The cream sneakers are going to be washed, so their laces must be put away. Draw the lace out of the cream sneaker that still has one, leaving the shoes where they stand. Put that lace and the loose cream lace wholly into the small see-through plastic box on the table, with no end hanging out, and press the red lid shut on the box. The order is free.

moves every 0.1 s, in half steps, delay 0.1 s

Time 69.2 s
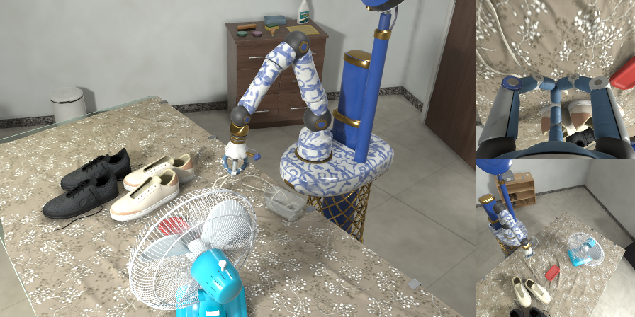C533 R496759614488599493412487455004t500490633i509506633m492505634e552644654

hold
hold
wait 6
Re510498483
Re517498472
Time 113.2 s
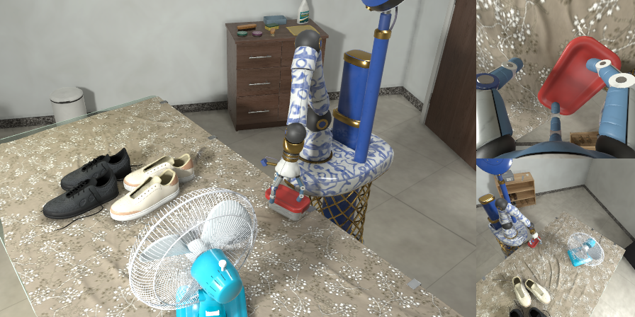C533 R542766591486598485565521573111t500436646i554531647m445532647e562641650

hold
hold
R500504500
R500508500
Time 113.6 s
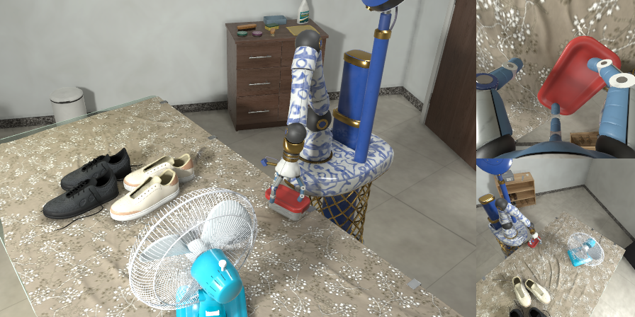C533 R542766591486598485565521573111t500436646i555531647m444532647e562641650

R500510500
R501510502
R501510502
R500510500
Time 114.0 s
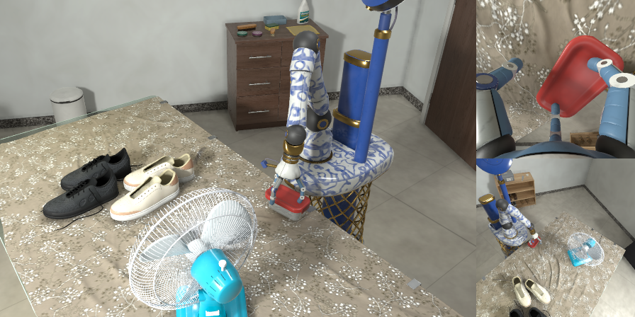C533 R542768591486598485565520574111t500436646i555531647m445531646e560642649

R498514501i500502500
R498518501
R498520501
R496522501i498503501m499502502
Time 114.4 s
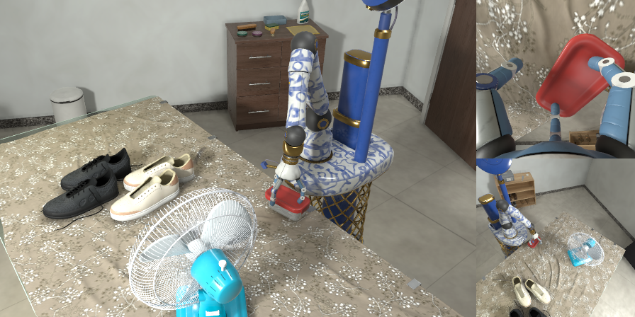C533 R543769591488598486565519574111t500436646i558530645m446530645e558642648

R496500500499500503500m498503502
Ri496504502m497504503
Ri497504502m497504502
Ri498501501m497503502
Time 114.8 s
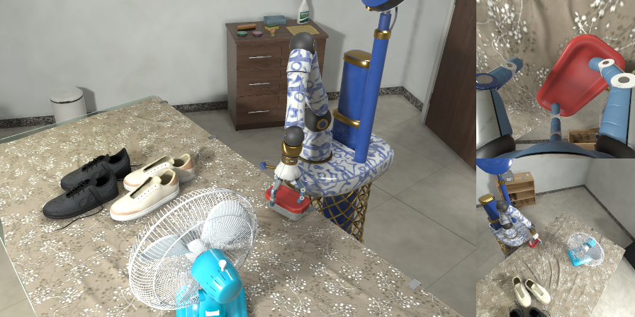C533 R542768591489598486564518574111t500436646i556532647m446531647e558643649

hold
Ri498501500m496503500
R500496504498502505500m495503500
R500480504
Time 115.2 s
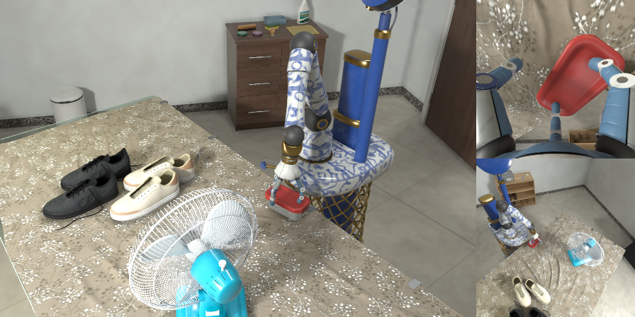C533 R542768591488598485565519574112t500436646i555533647m445532648e559642649

R499458503498502505500t500494501i504503500m490506499
R496444500496502506500t500489501i511505500m491505499
R487438490492500507500t500485501i515507500m489506499
R471434477486502514500t500491500i512505499m492504499
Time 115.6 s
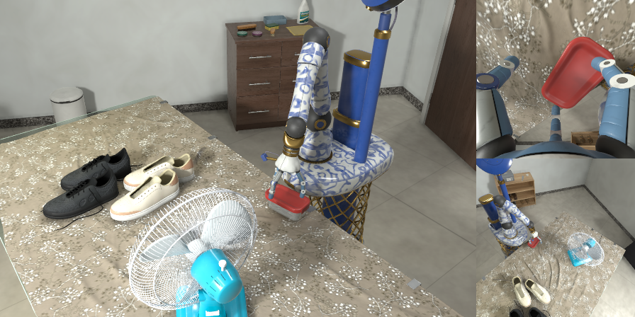C533 R541757590484597482564524573135t500425647i564538647m434539647e575639654

R457432468480504519500t500493499e581498508
R448430467477504522500e550500517
R448434467477504522500e528500521
R454446471478502522500t500499500e516500517
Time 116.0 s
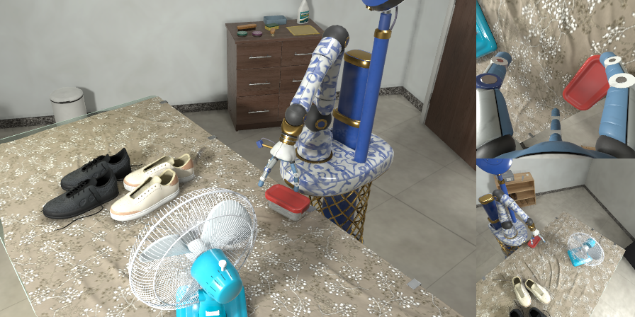C533 R530742583469589468561545565142t500418646i570541646m429541646e588639657

R464456476483502517500e509500511
R476470484490502513500e505500507
R485482491492502507500
hold
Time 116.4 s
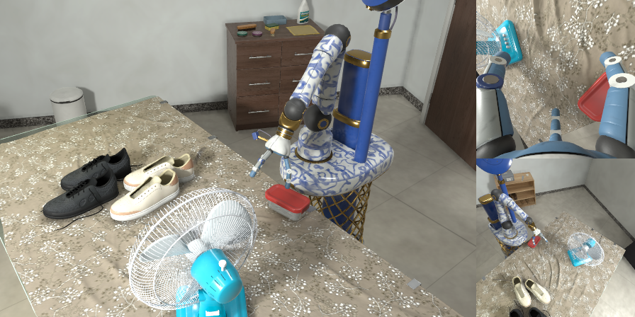C533 R524735578460583460557556560142t500418646i570541646m429541646e589639659

hold
hold
hold
hold
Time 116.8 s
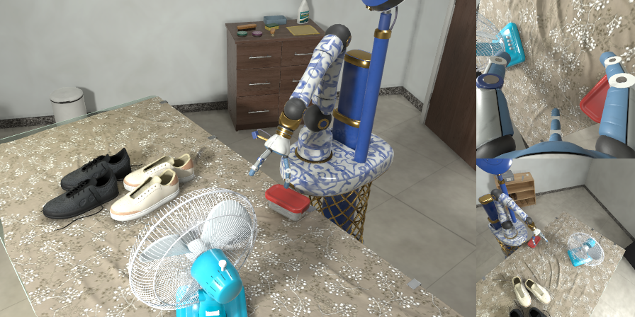C533 R524734578460582459557557559142t500418646i570541646m429541646e589639659

hold
hold
hold
hold
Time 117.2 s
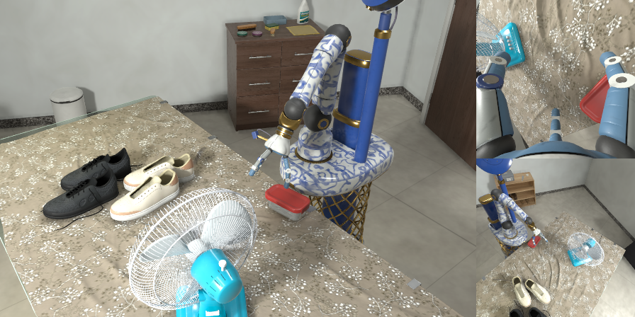C533 R524735578460582459557557559142t500418646i570541646m429541646e589639659

done
